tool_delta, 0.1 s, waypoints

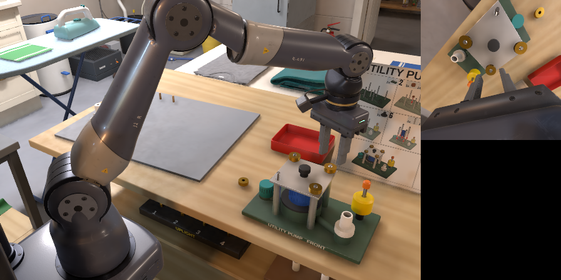R 250 485 707, 0 100 0, -54 0 84, 40. Base. Camera 651, -2 53 85, 100 4 0

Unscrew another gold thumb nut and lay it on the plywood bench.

R501500511 B500500500
